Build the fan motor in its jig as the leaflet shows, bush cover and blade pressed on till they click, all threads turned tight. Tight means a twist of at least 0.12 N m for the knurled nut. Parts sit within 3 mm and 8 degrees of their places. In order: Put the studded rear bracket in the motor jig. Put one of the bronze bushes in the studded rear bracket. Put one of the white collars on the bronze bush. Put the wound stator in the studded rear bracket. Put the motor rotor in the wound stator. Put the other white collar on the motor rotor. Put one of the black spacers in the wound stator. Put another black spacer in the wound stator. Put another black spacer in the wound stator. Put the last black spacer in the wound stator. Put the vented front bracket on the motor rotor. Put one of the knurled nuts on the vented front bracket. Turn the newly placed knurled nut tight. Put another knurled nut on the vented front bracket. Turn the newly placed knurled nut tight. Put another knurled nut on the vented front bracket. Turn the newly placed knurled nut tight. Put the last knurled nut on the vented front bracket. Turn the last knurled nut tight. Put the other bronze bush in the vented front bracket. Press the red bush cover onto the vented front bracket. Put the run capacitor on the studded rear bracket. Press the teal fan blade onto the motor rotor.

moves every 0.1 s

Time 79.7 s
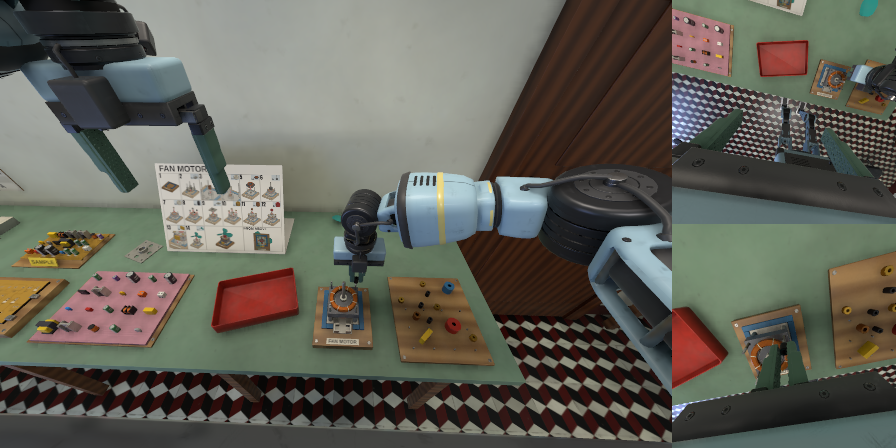C542 R510623335500600500600500496011e577544304 L447540310499600500600501497110e383520285 E502542

R500506500500500500497
R500504500500500500497
R500502500500500500497
R500500500500500500497
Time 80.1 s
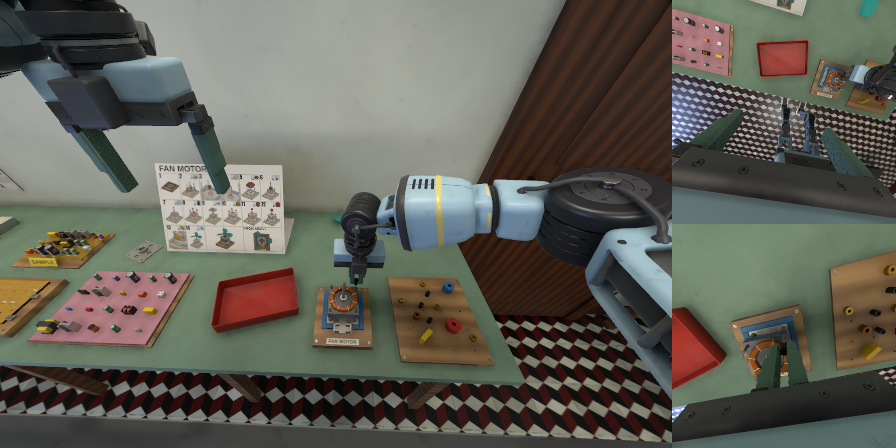C542 R510625334500600500600500496011e576545304 L447540310499600500600501497110e383520285 E502542

R500500500500500500497
R500501500500500500497
R500511500500500500497
R500521500500500500497
R500517500500500500497
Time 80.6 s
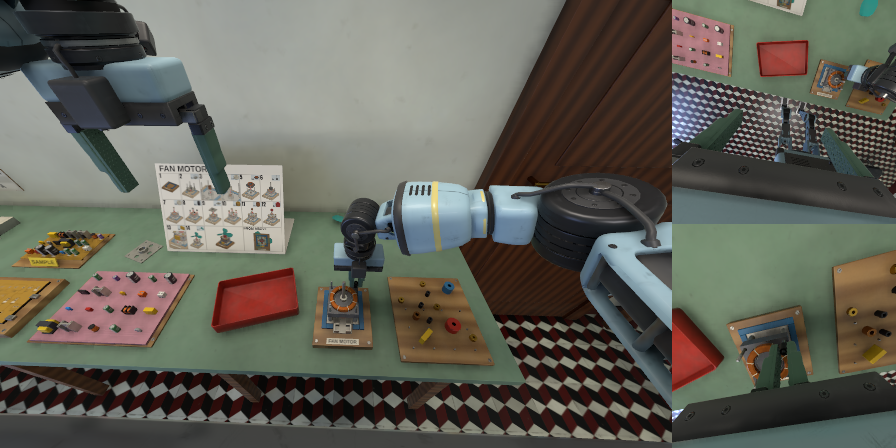C542 R510629335500600500600500496011e576548304 L447540310499600500600501497110e383520285 E502542

R500508500500500500497
hold
R500501500
hold
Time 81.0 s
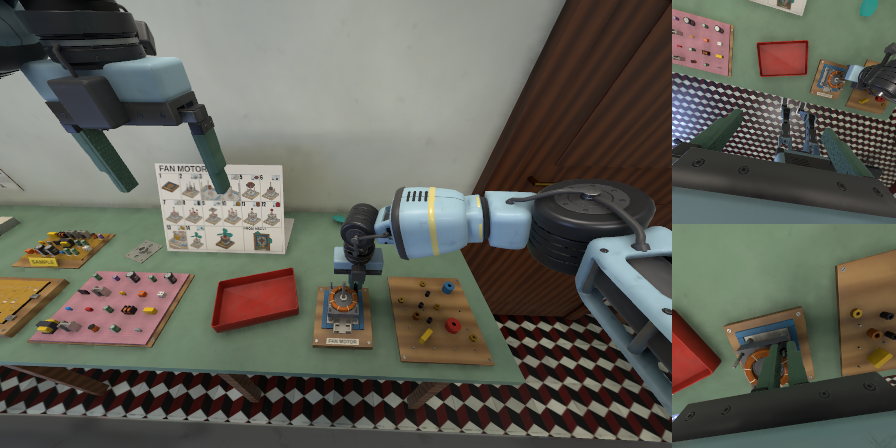C542 R510631335500600500600500496010e575549304 L447540310499600500600501497110e383520285 E502542

hold
R500500500500500500509
hold
hold
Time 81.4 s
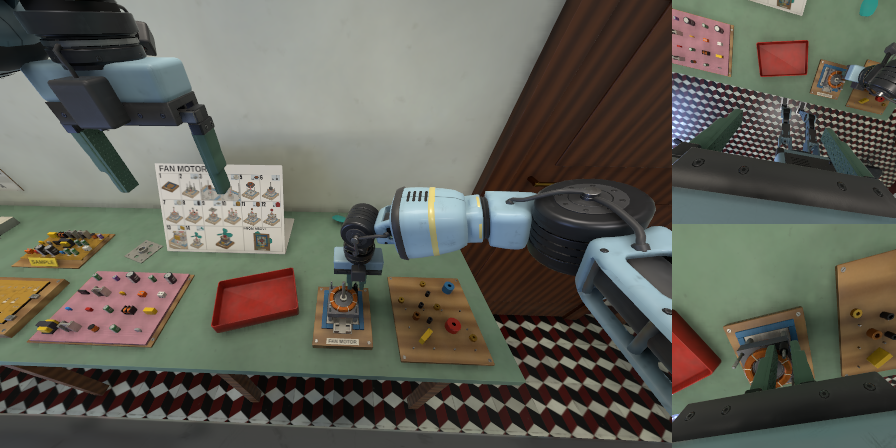C542 R510631335500600500600500496019e575549304 L447540310499600500600501497110e383520285 E502542

hold
R500494500
R500483500
R510475501500502500500
R528475502500506500500
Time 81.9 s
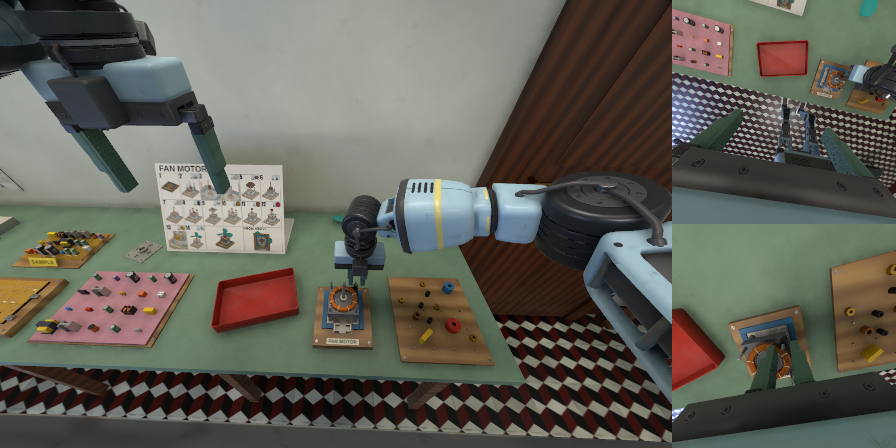C542 R511625335500600500600500495019e578545304 L447540310499600500600501497110e384520285 E502542

R543483503500510500503
R552495504500512500500e541492486
R554506504500512500500e539497485
R553513503500512500500e536503484
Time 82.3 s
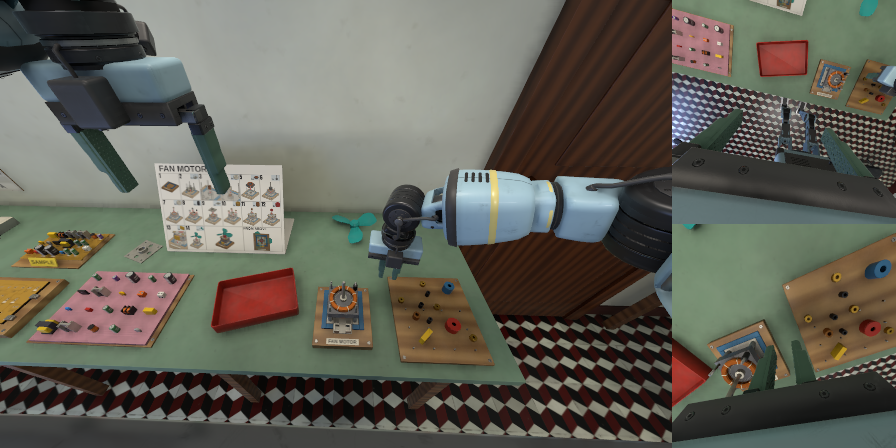C542 R532622336500600500598500479022e595542298 L447540310499600500600501497110e383520285 E502542

R552517503500512500500
R551520504500511500500
R547525503500511499500
R541527503500510499500
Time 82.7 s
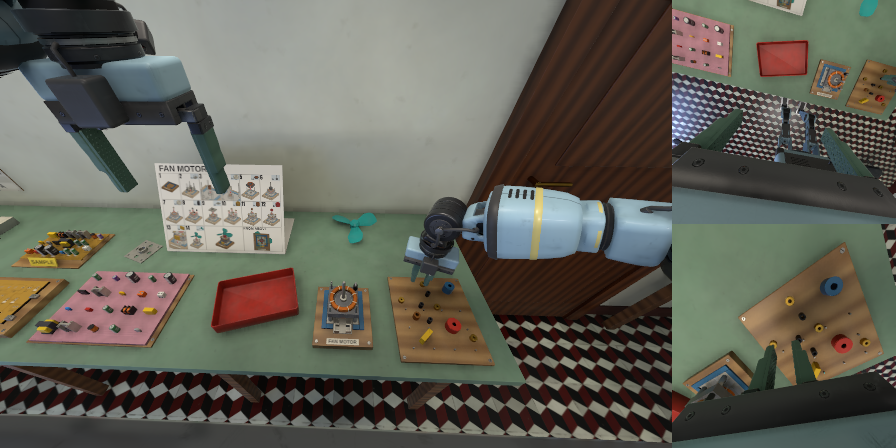C542 R554631338500600500592500462022e608546291 L447540310499600500600501497110e383520285 E502542

R530526502500507500500
R517521501
R507514501500501500500
R502507500
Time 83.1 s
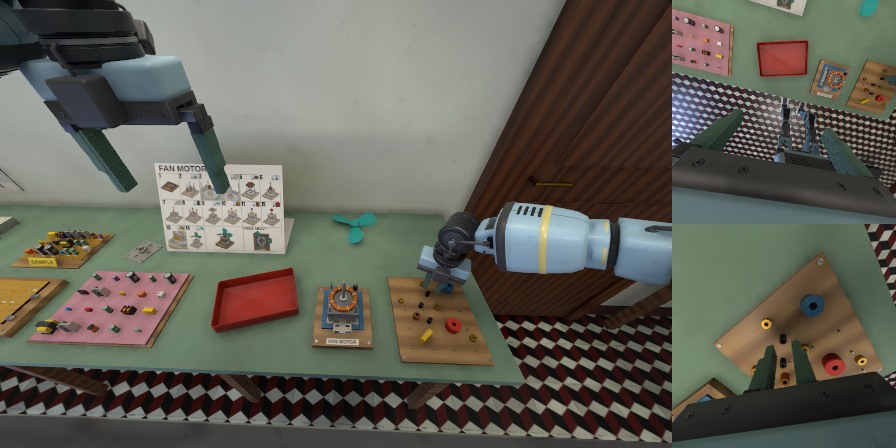C542 R564640339500600500590500456022e611551288 L447540310499600500600501497110e383520285 E502542

R500503500
hold
hold
hold
R499506501
